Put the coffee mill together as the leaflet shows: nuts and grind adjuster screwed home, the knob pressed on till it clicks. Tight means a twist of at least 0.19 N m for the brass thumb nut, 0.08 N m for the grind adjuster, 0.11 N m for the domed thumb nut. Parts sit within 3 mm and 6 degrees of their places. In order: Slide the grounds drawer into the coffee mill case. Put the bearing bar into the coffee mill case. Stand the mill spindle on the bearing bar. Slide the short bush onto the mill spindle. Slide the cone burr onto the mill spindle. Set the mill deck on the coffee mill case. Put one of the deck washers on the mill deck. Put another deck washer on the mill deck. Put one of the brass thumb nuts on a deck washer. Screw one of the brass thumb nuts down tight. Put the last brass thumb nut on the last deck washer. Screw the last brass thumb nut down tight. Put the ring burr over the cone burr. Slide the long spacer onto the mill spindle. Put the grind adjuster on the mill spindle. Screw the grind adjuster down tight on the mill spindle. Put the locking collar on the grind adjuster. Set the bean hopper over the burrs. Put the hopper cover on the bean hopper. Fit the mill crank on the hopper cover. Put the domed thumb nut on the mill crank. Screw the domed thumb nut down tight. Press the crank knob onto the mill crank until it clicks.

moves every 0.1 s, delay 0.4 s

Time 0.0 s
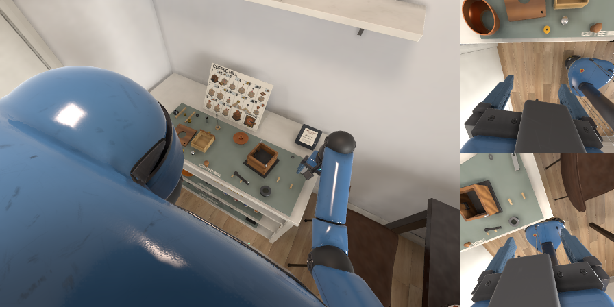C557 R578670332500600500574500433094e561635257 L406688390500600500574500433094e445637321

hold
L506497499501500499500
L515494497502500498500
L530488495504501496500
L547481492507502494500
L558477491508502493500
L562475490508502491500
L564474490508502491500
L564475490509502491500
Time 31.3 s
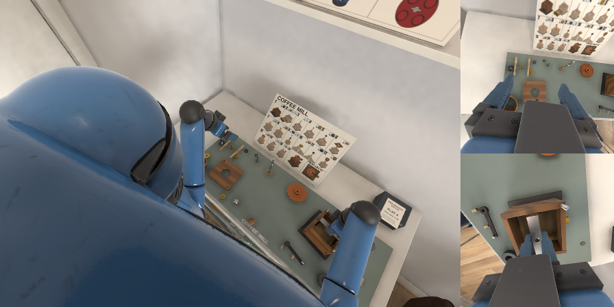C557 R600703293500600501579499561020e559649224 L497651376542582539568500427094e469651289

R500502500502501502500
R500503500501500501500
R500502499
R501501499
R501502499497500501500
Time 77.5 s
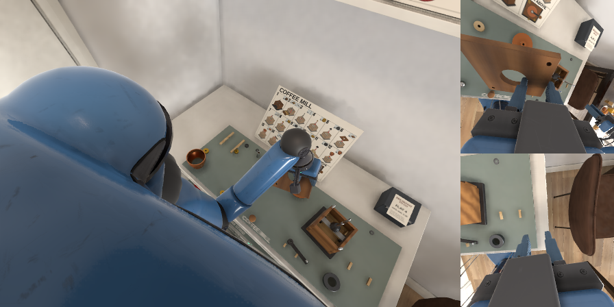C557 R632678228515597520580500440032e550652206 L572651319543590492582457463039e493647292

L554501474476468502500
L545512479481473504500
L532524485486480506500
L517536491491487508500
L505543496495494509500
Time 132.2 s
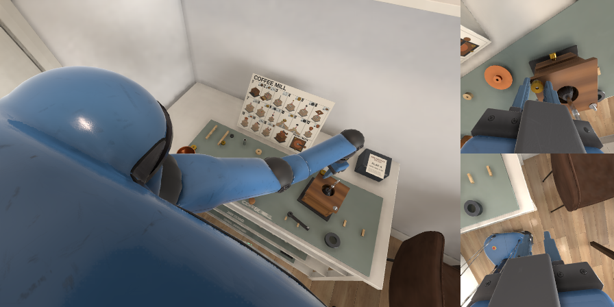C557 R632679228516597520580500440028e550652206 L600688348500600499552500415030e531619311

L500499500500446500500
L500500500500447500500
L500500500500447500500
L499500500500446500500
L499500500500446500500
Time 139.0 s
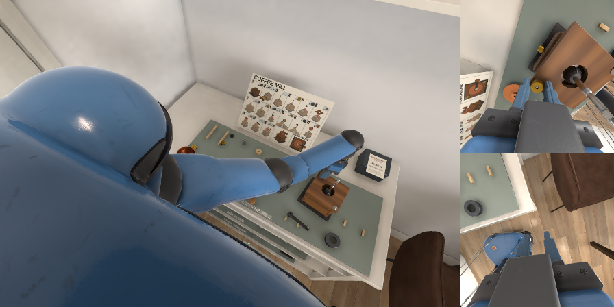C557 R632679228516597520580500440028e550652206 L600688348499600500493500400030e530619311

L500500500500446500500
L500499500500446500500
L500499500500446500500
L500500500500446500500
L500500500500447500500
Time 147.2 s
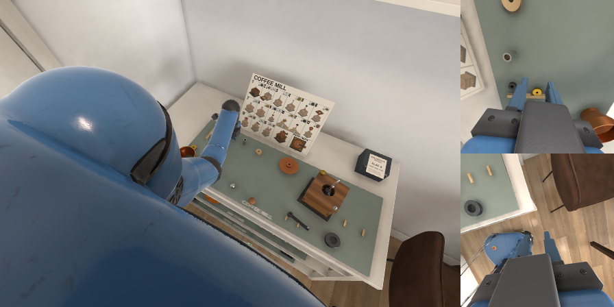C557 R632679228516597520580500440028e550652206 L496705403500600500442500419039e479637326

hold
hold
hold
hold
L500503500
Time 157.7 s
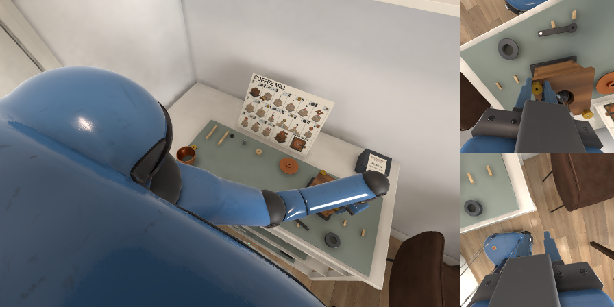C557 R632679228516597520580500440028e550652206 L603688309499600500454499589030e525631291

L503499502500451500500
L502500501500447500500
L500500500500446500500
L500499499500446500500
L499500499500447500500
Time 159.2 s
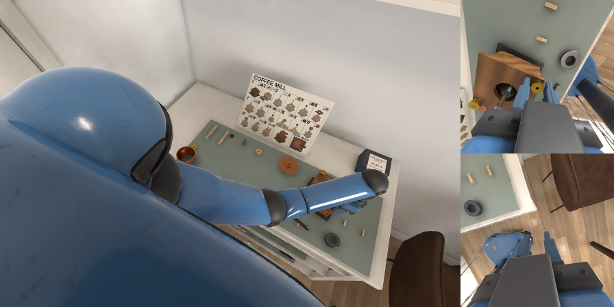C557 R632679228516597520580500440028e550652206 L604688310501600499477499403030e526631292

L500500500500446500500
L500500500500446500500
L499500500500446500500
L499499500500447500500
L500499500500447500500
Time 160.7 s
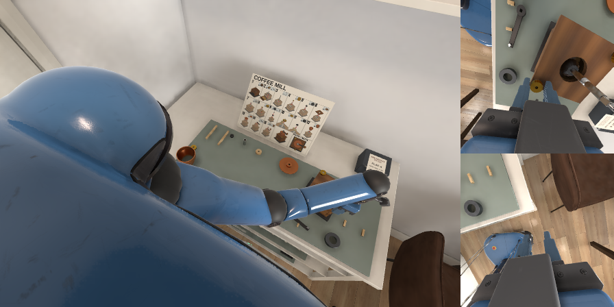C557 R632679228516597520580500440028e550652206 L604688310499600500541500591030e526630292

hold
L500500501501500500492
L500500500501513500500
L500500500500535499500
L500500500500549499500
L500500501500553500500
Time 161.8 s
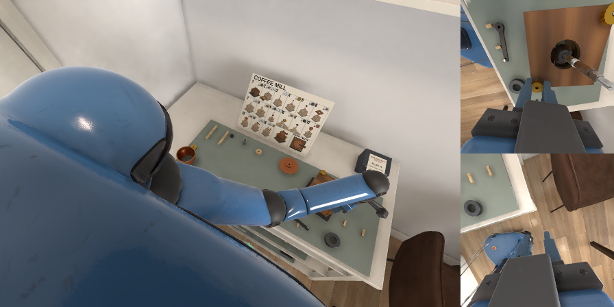C557 R632679228516597520580500440028e550652206 L604688310500600500592500540024e526630292

L500500500500554500500
L500500500500553500500
L500500500500553500500
L500500500500554500500
L500500500499554500500
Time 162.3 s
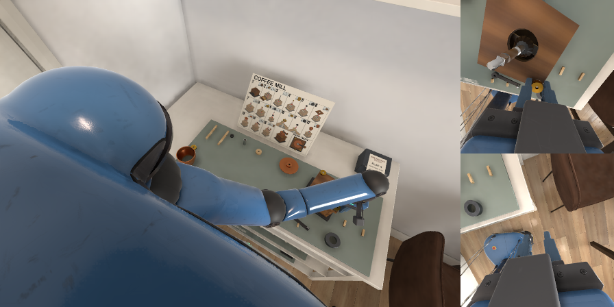C557 R632679228516597520580500440028e550652206 L604688310500600500581500441024e526631292

L500500500499554500500
L500500500500554500500
L500500500500554500500
L500500500500554500500
L500500500500554500500
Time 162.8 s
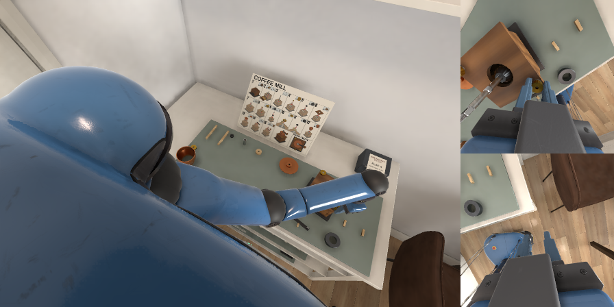C557 R632679228516597520580500440028e550652206 L604688310500600499490499400024e526630292

L500500500500554500500
L500500500500553500500
L500500500500553500500
L500500500500554500500
L500500500500554500500
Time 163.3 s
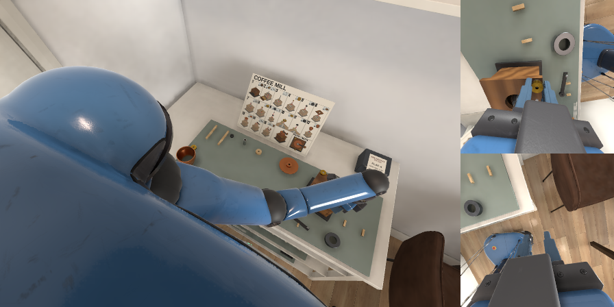C557 R632679228516597520580500440028e550652206 L604688310500600499409499459024e526630292

L500500500500554500500
L500500501500554500500
L500500501500541500510
L500500500500519500507
hold
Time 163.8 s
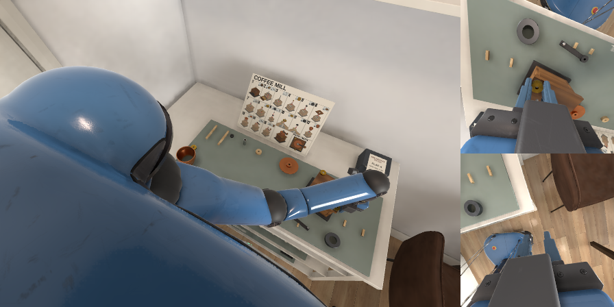C557 R632679228516597520580500440028e550652206 L604688310499600500418499557024e526630292

hold
L500500500500500500500
hold
L500499500
hold
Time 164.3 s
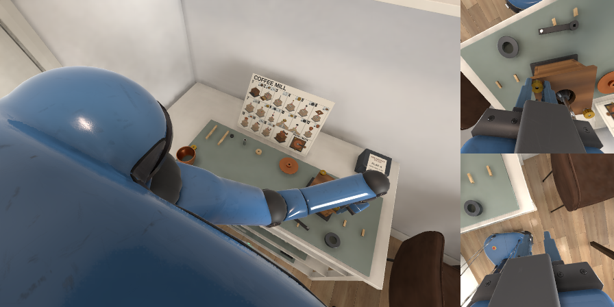C557 R632679228516597520580500440028e550652206 L604688310499600500454499589033e526630292

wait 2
L500500500500477500500
L500500500500454500500
L500500500500447500500
L499500500500446500500
L499499500500446500500
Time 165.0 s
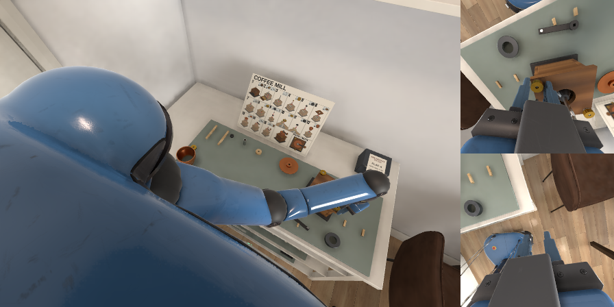C557 R632679228516597520580500440028e550652206 L604688310499600500449499586031e526630292

L500500500500446500500
L500500500500446500500
L500499500500447500500
L500500499500447500500
L500500499500446500500
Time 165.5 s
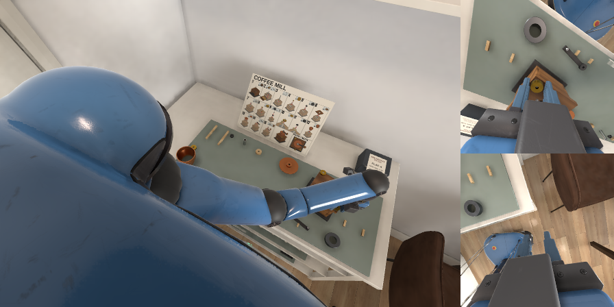C557 R632679228516597520580500440028e550652206 L604688310499600500400499501031e526630292

L500500500500446500500
L500499500500446500500
L500499500500446500500
L500500500500446500500
L500500500500447500500
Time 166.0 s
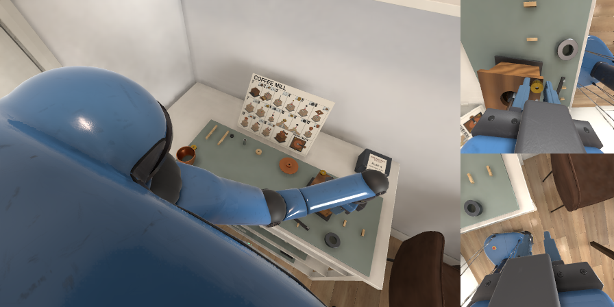C557 R632679228516597520580500440028e550652206 L604688310500600499449500414031e526630292

L500500500500447500500
L500500500500446500500
L500500500500446500500
L500499500500446500500
L500499500500446500500
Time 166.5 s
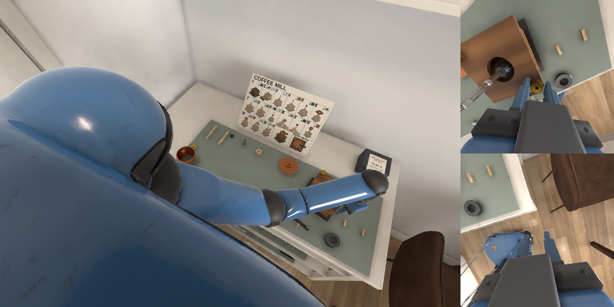C557 R632679228516597520580500440028e550652206 L604688310501600500548500412031e526631292

L500499500500446500500
L499500500500446500500
L499500500500447500500
L500500500501447500500
L500500500501446500500
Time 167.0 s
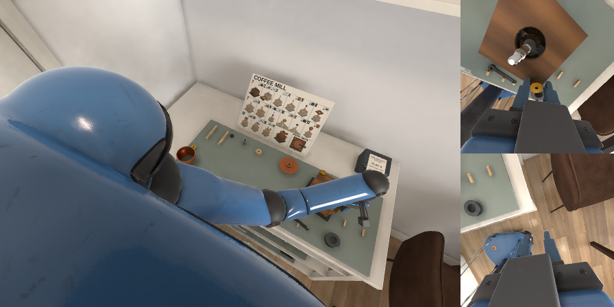C557 R632679228516597520580500440028e550652206 L604688310500600500600500497031e526630292

L500500500500450500486
L500500500500469500500
hold
L499499500
hold
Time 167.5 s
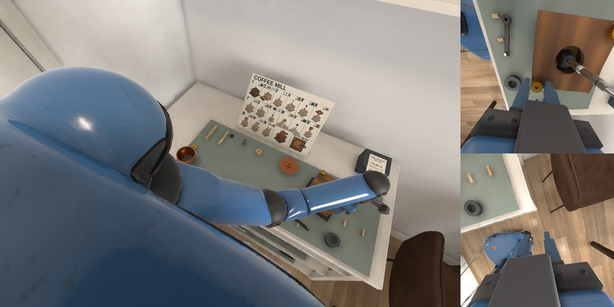C557 R632679228516597520580500440028e550652206 L604688310499600501554500584031e526630292

hold
L500499501500504500492
L500499501500523500500
L500499501500543499500
L500499501500553499500
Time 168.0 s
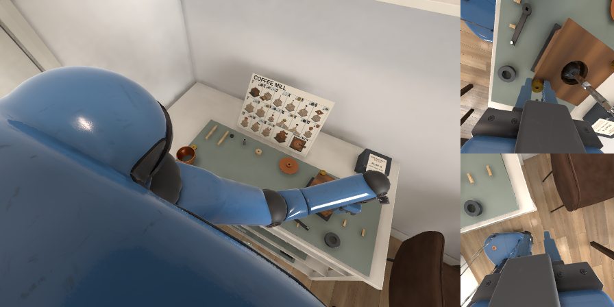C557 R632679228516597520580500440028e549652206 L604688310499600501538500593024e526630291

L500499501500554500500
L500499501500554500500
L500499501500554500500
L500499501500555500500
L501499501500554500500
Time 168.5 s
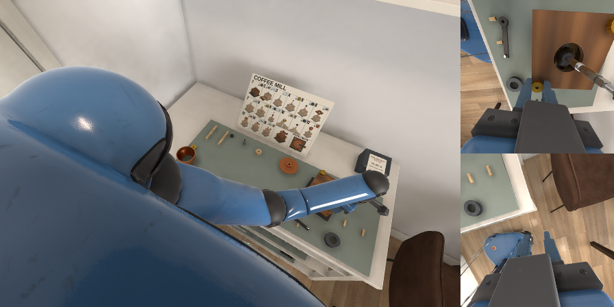C557 R632679228516597520580500440028e550652206 L604688310500600500587500550024e526630292

L501499501500554500500
L501499501500554500500
L501499501500555499500
L501499501500555499500
L501499501500554500500
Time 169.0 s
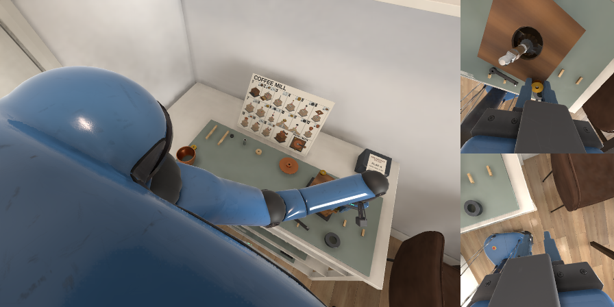C557 R632679228516597520580500440028e550652206 L604688310500600500587500451024e526631292

L501499500500554500500
L501499500500554500500
L501499500499554500500
L501499500499554500500
L501499500500554500500
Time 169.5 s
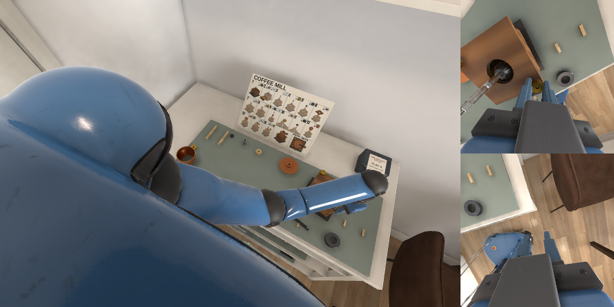C557 R632679228516597520580500440028e550652206 L604688310500600500501500400024e526631292

L501499500500554500500
L501499500499554500500
L500499500499554500500
L500499500500554500500
L500499499500554500500
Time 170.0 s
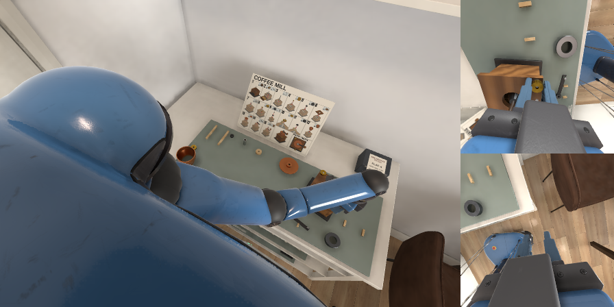C557 R632679228516597520580500440028e550652206 L604688310499600499414499449024e526630292

L500499499500554500500
L500499500500554500500
L500499500499550500510
L500499500499530500507
L500499500500510500500
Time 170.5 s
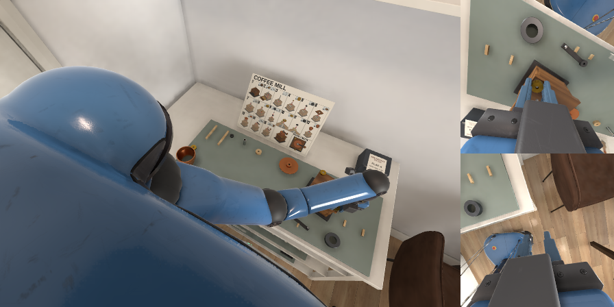C557 R632679228516597520580500440028e550652206 L604688310499600500408499539024e526630292

hold
hold
L499500500
hold
hold
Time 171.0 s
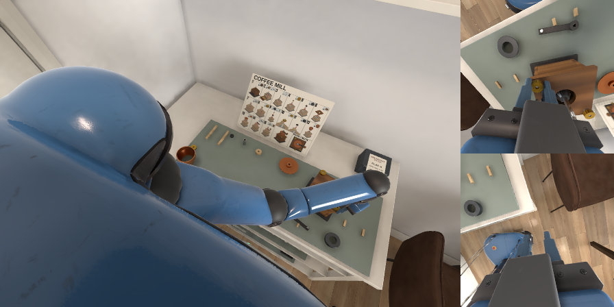C557 R632679228516597520580500440028e550652206 L604688310499600500454499589033e527630292

hold
L500500500500477500500
L500500500500454500500
L500500500500447500500
L500500499500446500500
L500499499500446500500
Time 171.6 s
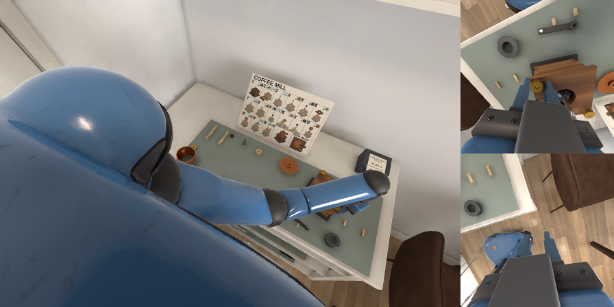C557 R632679228516597520580500440028e550652206 L604688310499600500442499581031e527630292

L500499500500446500500
L499500500501446500500
L499500500501446500500
L500500500500447500500
L500500500500447500500
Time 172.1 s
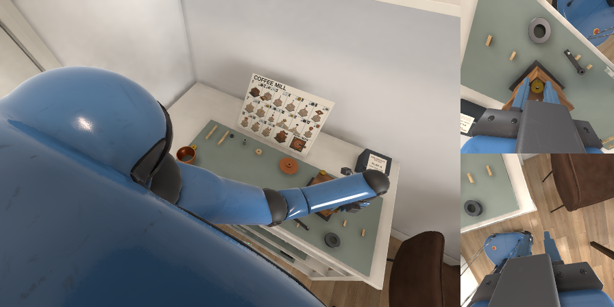C557 R632679228516597520580500440028e550652206 L604688310499600499400499491031e527630292

L500500500500446500500
L500500500500446500500
L500499500500446500500
L500499500500446500500
L500500500500447500500
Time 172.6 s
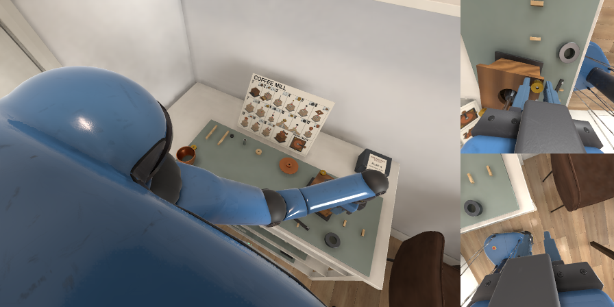C557 R632679228516597520580500440028e550652206 L604688310500600499458499409031e526630292

L500500500500447500500
L500500500500446500500
L500499500500446500500
L500499500500446500500
L500499500500446500500
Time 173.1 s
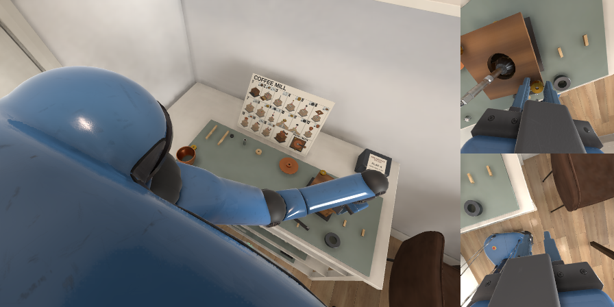C557 R632679228516597520580500440028e550652206 L604688310500600500556500417031e526630292

L500500500500447500500
L500500500501447500500
L500500500501446500500
L499500500500446500500
L499500500500446500500
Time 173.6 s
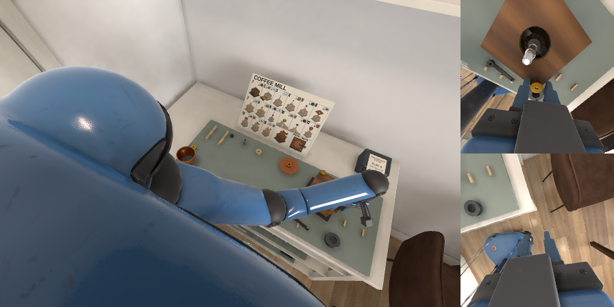C557 R632679228516597520580500440028e550652206 L604688310500600500600500497031e526630292

L500499500500450500486
L500499500500470500500
L499500500500490500500
hold
L500500500
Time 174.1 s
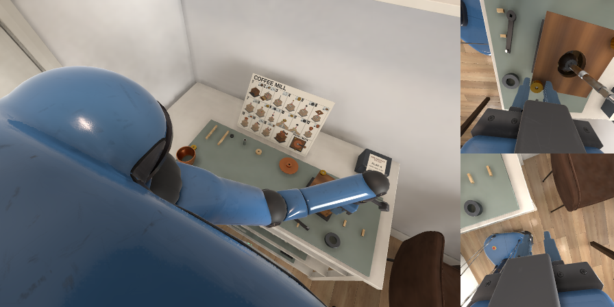C557 R632679228516597520580500440028e550652206 L604688310499600501546500589031e526630292

hold
L500500500501504499500
L500500500500523499492
L500500500500543500500
L500500500500552500500
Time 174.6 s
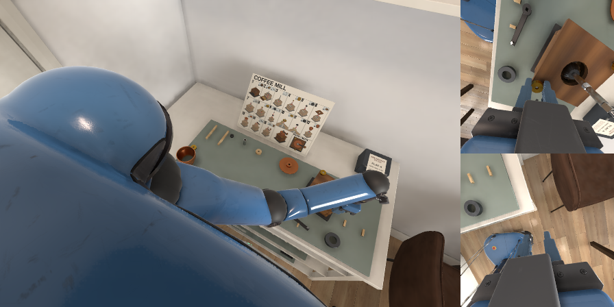C557 R632679228516597520580500440028e550652206 L604688310499600500538500593024e526630292

L501500500500554500500
L501500500500554500500
L500500500500554500500
L500500500500554500500
L500500500500554500500
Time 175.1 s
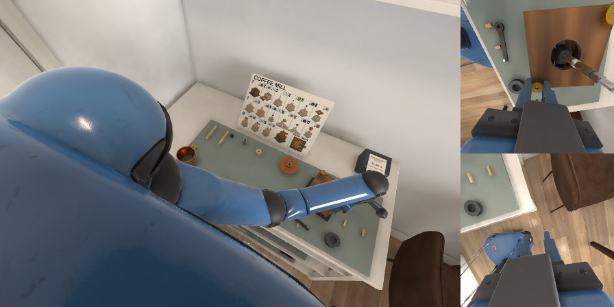C557 R632679228516597520580500440028e550652206 L604688310500600501591500540024e526631291

L500500500500553500500
L500500500500553500500
L500500500500554500500
L500500500500554500500
L500500500500554500500
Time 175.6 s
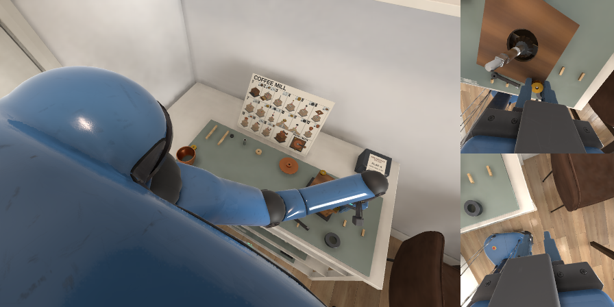C557 R632679228516597520580500440028e550652206 L604688310501600500581500442024e526631292

L500500500500554500500
L500500500500554500500
L500500500500554500500
L500500500500554500500
L500500500500554500500
